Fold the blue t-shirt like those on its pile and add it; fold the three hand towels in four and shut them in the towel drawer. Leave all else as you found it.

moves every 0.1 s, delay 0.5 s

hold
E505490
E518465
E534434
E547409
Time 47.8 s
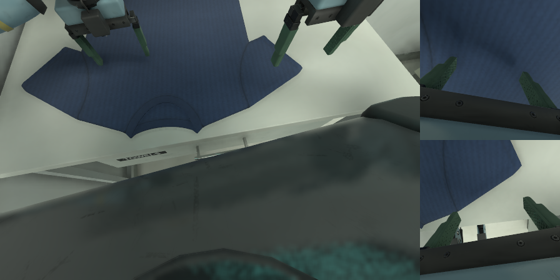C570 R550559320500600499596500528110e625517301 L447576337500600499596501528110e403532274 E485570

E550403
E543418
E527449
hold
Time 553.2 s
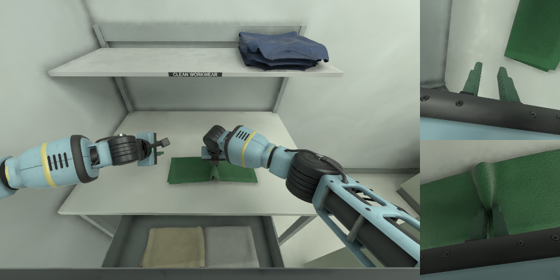C543 R507643364499598518600500502011e565575304 L453613360513570571504571430028e382562281 E500543

R500475500
R499475499499500499500e502485504
R500475500e502484504
R500475500e503486503
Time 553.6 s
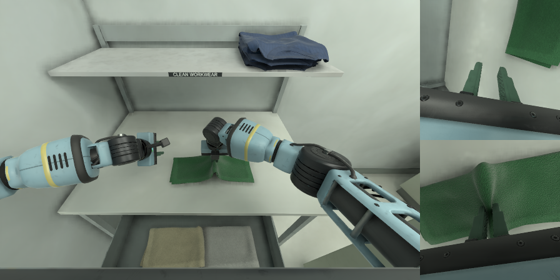C543 R507635363499598518600500502011e567572305 L453613360513570571504571429028e382562281 E500543

R500474500
R500474500
R500476500
R500476500
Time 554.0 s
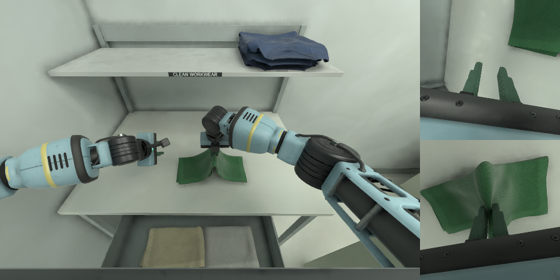C543 R507624363500598517600499502010e569567307 L453613360513570571504571429028e382562281 E500543

R499477500
R499478500
R500481499
R500481500
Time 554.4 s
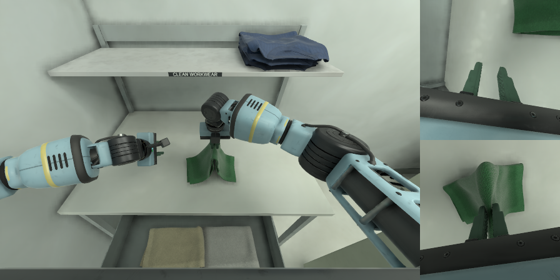C543 R507611363500599517600499502010e570559308 L454612360513570571504571429028e382562281 E500543

R500483500
R500485500
R500487500
R499489500
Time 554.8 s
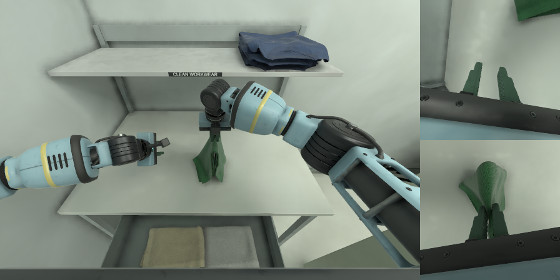C543 R507603363501599517600499502010e570556309 L453612360513570571504571429028e382562281 E500543

R500492500
R500494500
R500496500
Re501496500
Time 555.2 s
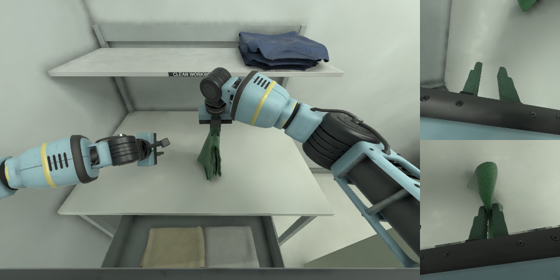C543 R507595363501599517600499502010e569551309 L453613360513570571504571429028e382562281 E500543

hold
R501500500500500501500
hold
R500501500
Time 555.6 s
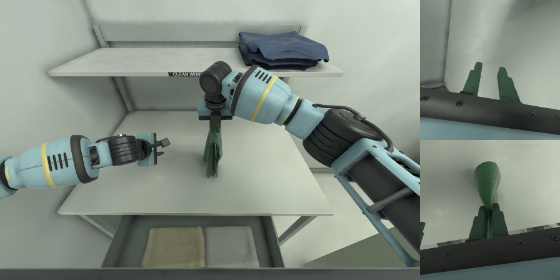C543 R507592363501599517600499502010e569550309 L453613360513570571504571429028e382562281 E500543

hold
hold
hold
R499500500
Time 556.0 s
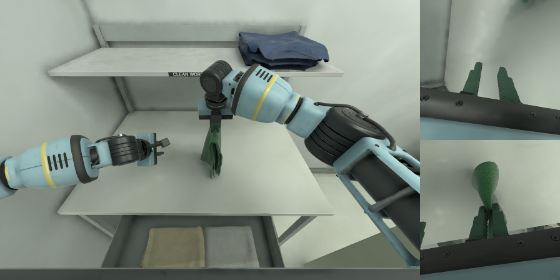C543 R507592363500599517600500502010e570549309 L454613360513570571504571429028e382562281 E500543

hold
hold
hold
hold
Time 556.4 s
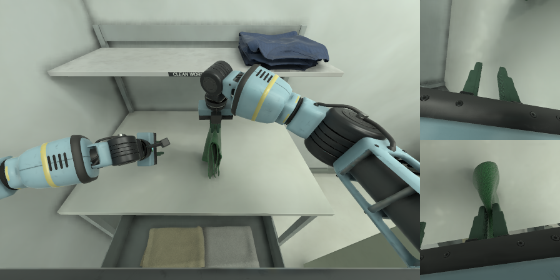C543 R507592363500599517600500502010e570550309 L454613360513570571504571429028e382562281 E500543

hold
hold
hold
hold
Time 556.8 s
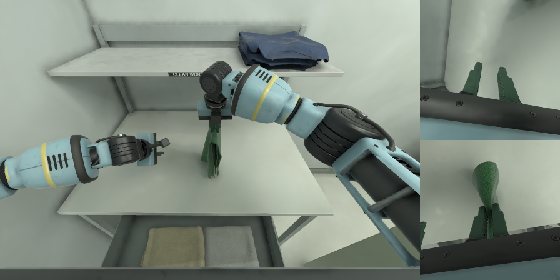C543 R506592363500599517600500502010e569550309 L453613360513570571504571429028e382562281 E500543

hold
hold
hold
hold
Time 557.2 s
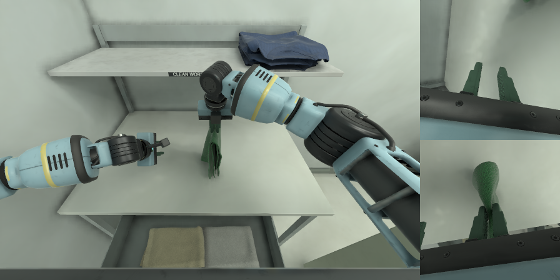C543 R506592363500599517600500502010e569550309 L453613360513570571504571429028e382562281 E500543

hold
hold
hold
hold
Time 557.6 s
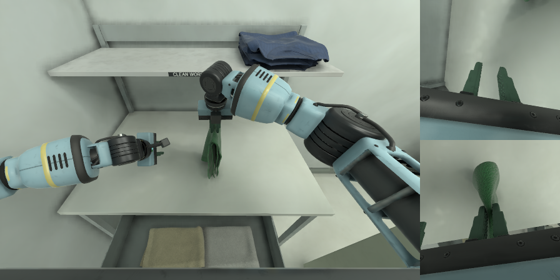C543 R506592363500599517600500502010e569550309 L453613360513570571504571429028e382562281 E500543

hold
hold
hold
hold
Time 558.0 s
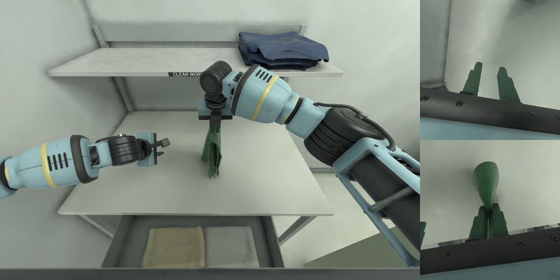C543 R506592363500599517600500502010e570550309 L453613360513570571504571429028e382562281 E500543

hold
hold
hold
hold
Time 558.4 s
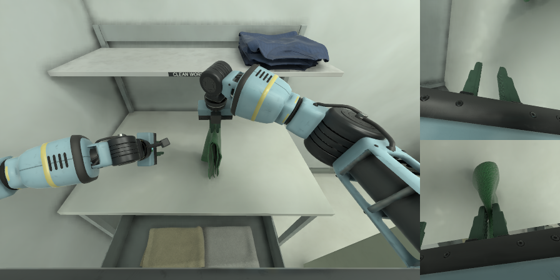C543 R506592363500599517600500502010e570550309 L453613360513570571504571429028e382562281 E500543

hold
hold
B498500500
B489499500
B474498500
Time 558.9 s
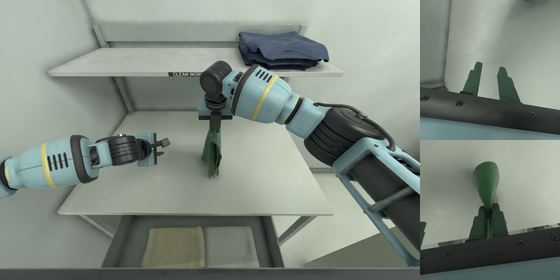C543 R506592363500599517600500502010e570550309 L453613360513570571504571429028e382562281 E500543

B461497499
B455497499
B460497500
B474498500
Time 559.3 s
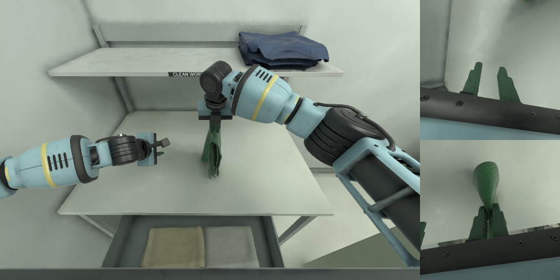C543 R506592363500599517600500502010e570549307 L453613360513570570504571429028e382562279 E500543

hold
hold
hold
hold
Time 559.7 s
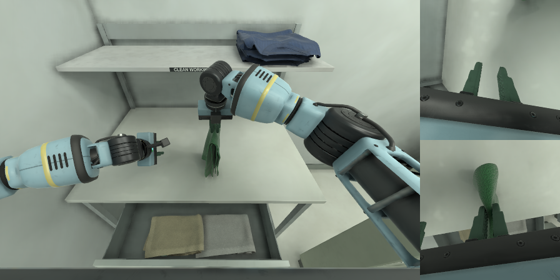C543 R506592363500599517600500502010e569550310 L454612360513570571504571430028e382562281 E500543

hold
hold
hold
hold
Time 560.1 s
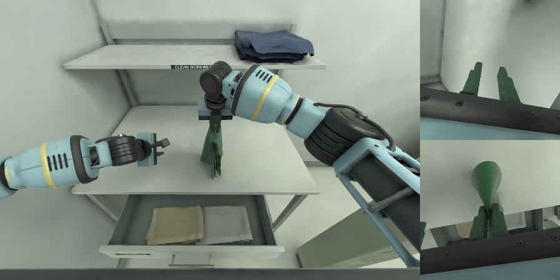C543 R507593363500599517600500502010e570550309 L453613360513570570504571429028e382562280 E500543

hold
hold
hold
hold
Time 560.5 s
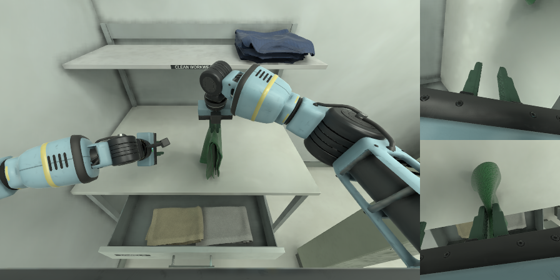C543 R506592363500599517600500502010e569550310 L454612360513570571504571430028e382562281 E500543

R499500497
R497499493
R495499490500500501500
R494498488
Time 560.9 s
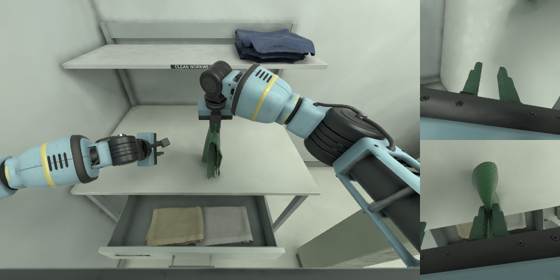C543 R506592363500599517600500502010e569550309 L453612360513570571504571429028e382562281 E500543

R493498485500500501500
R492498482500500501500
R492499479500500501500
R492499477500500501500
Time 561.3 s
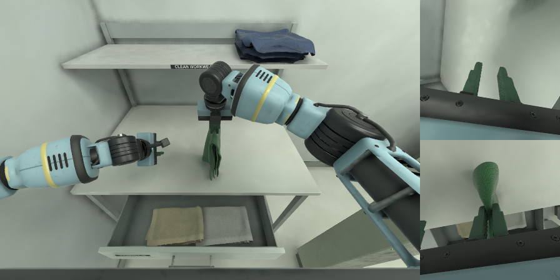C543 R506592361500599517600500502010e570550309 L453613360513570571504571429028e382562280 E500543

R491500475499500502500
R491500474
R491500473500501502500e504502500
R491500472
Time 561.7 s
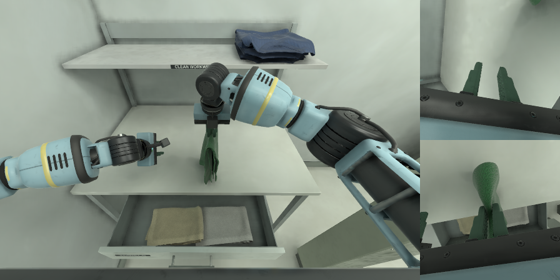C543 R502591354498598517600502502010e572551309 L453613360513570571504571429028e382562280 E500543

R492500472500500502500
R493500472500500503500
R494502472499500503500
R494503473499500503500
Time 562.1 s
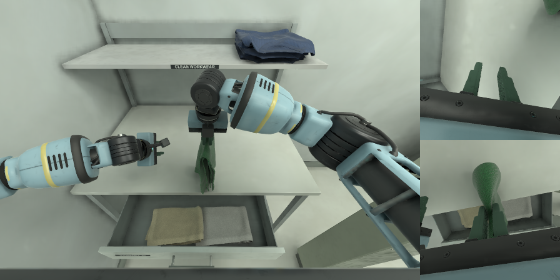C543 R499591343496598517600504502010e574553309 L453613360513570571504571429028e382562280 E500543

R494504474
R495504475500500502500
R495504478500499502500
R497504481500499502500
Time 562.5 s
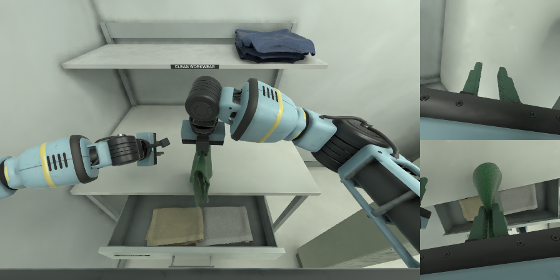C543 R496591330493598518600507501010e575556308 L454612360513570571504571429028e382562280 E500543

R497504483500500502500e501502499
R498503485
R498502489499500501500
R499503492499500501500
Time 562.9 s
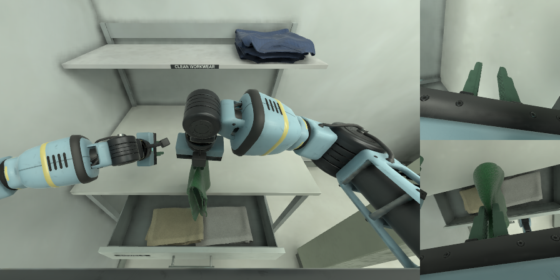C543 R494593319489598517599511501010e575559308 L453612360513570571504571429028e382562280 E500543

R499501495
hold
hold
hold
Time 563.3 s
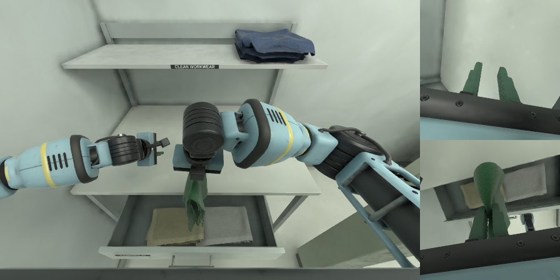C543 R493594312487598518599513501010e575560308 L453613360513570571504571429028e382562281 E500543

hold
hold
R501499501
hold
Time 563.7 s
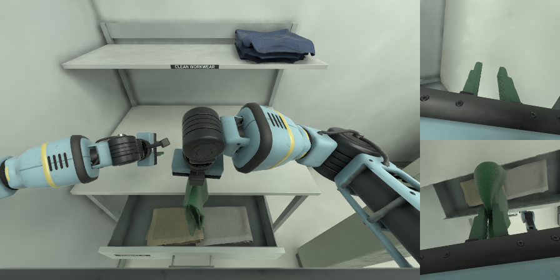C543 R492595310486598517599514501010e575561308 L453613360513570571504571429028e382562281 E500543

hold
hold
hold
hold
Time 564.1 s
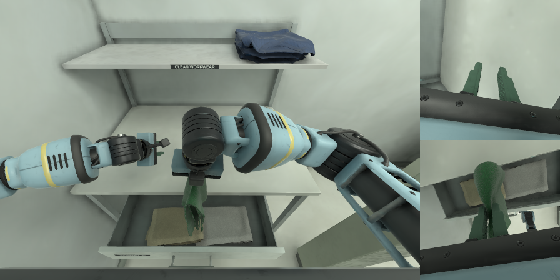C543 R492595310486598517599514501010e575561308 L453613360513570571504571429028e382562281 E500543

hold
hold
hold
hold
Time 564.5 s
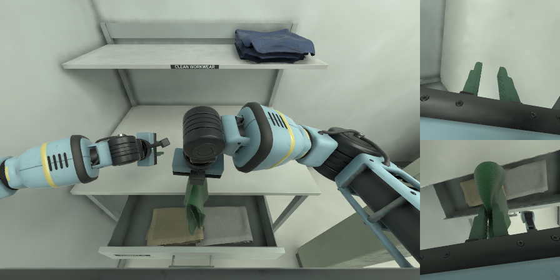C543 R493595310486598517599514501010e576561308 L453613360513570571504571429028e382562281 E500543

hold
hold
hold
hold
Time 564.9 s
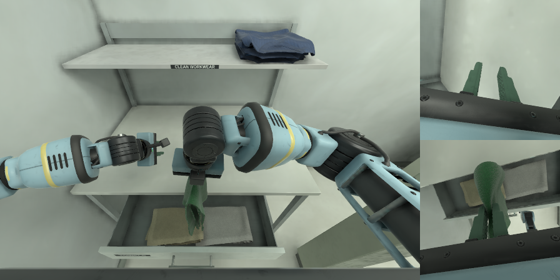C543 R493595310486598517599514501010e576561308 L453613360513570571504571429028e382562281 E500543

hold
hold
hold
hold
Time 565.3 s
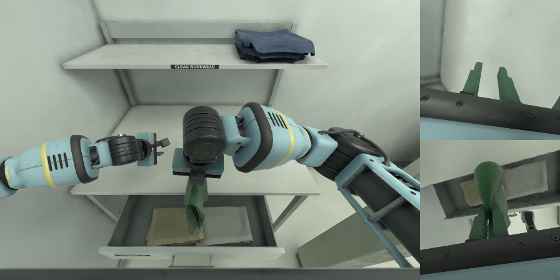C543 R493595310486598517599514501010e576561308 L453613360513570571504571429028e382562281 E500543

hold
hold
hold
R500503500500500501500
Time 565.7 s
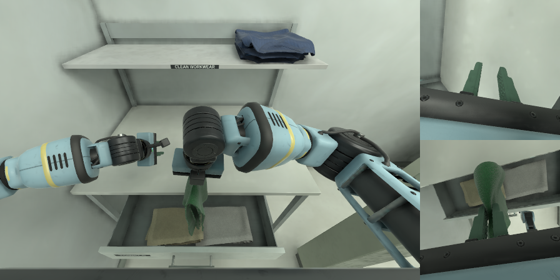C543 R493595310486598517599514501010e576561308 L453613360513570571504571429028e382562281 E500543

R500508500
R500513500500500501500
R500516500501500502500
R500519500
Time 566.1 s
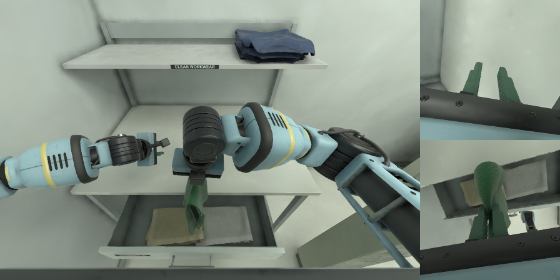C543 R493595310486598517599514501010e576561308 L453613360513570571504571429028e382562281 E500543

R500521500500500502500
R500522500500500503500
R500522500500499503500
R500520501500499502500
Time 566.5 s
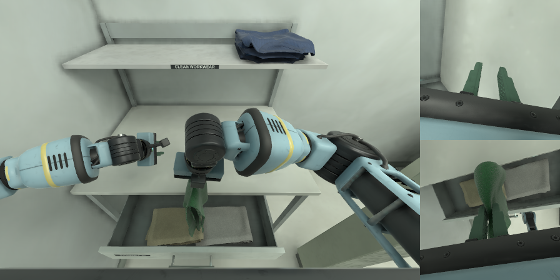C543 R493599310485597517599515501010e576563307 L453613360513570571504571429028e382562281 E500543

R500518501500500502500
R500513500
R500509499
R500504500
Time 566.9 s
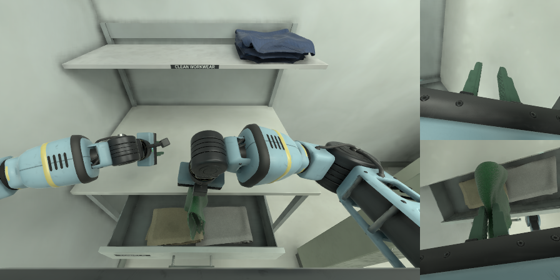C543 R492610310481597517598519502010e580571304 L453613360513570571504571429028e382562281 E500543

hold
R500500500
hold
hold
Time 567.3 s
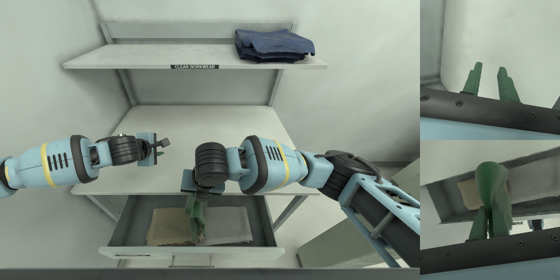C543 R492616310479596517598521502010e581574303 L453613360513570571504571429028e382562280 E500543

hold
hold
hold
hold
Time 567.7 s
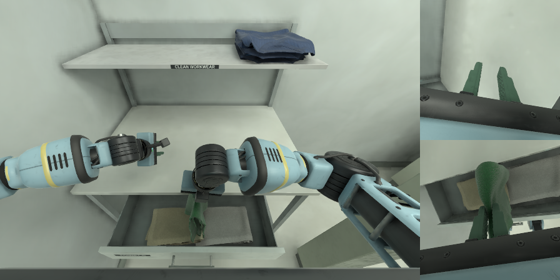C543 R492616310479596517598521502010e581575303 L453613360513570571504571429028e382562281 E500543

hold
hold
hold
hold
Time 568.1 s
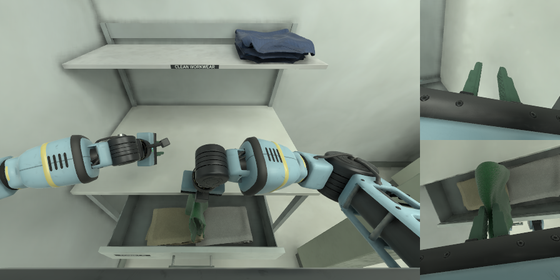C543 R492616310479596517598521502010e581575303 L453613360513570571504571429028e382562281 E500543

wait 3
R500502500
R500505500500500501500
R501508500
R501509500e503502499
R501510500500500501500e504502499
R502511500
R503513500500500501500
R503514500500500502500
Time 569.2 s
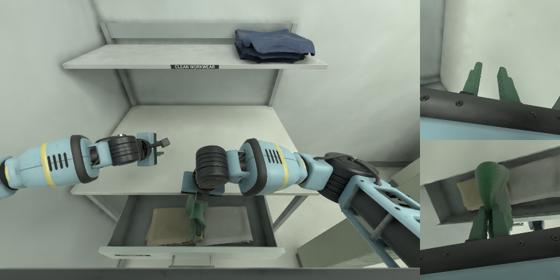C543 R493618310479596517598521502010e582576302 L453613360513570571504571429028e382562281 E500543

R504514500
R506514500500500501500
R508514500500500501500
R510514499
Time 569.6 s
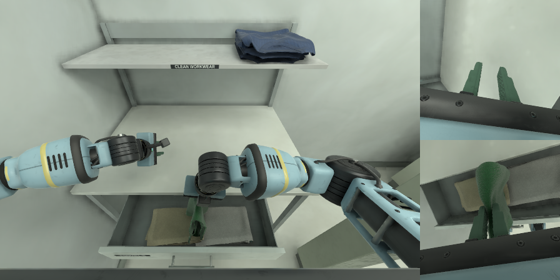C543 R493623310478596517597523501010e584577301 L454612360513570571504571429028e382562280 E500543

R513513500
R516512500500500501500
R520512500
R522513500500500501500
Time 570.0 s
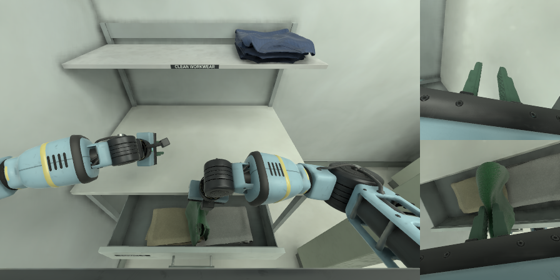C543 R496630310476596517597525501010e587581299 L454612360513570571504571429028e382562280 E500543

R522514499e522500490
R521514500
R520514501500500501500
R520516499
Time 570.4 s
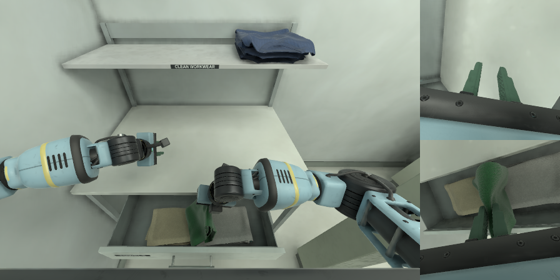C543 R503635310475595517597525501010e595583295 L453612360513570571504571429028e382562280 E500543

R520516499
R520516500500500501500
R520516500
R519516500501500501500
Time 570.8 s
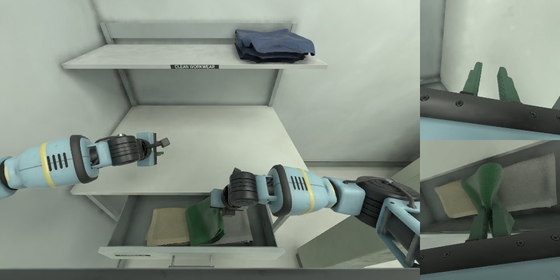C543 R512642311474595517596527501010e604584290 L453612360513570571504571429028e382562280 E500543

R519516500
R519515500500500501500
R519515500e513497491
R518515500e512496491
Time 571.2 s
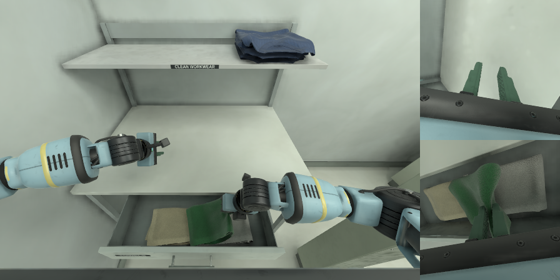C543 R521649311472595517596528501010e612585284 L453612360513570571504571429028e382562280 E500543

R517514501500500501500
R517513500500500502500
R517514499
R515512499500500501500
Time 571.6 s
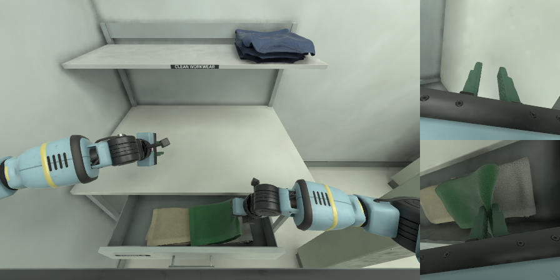C543 R529656310471594517596529501010e618585279 L454612360513570571504571429028e382562280 E500543

R514511500500500501500
R514511500500500501500
R513510500500500501500
R511509500500500502500
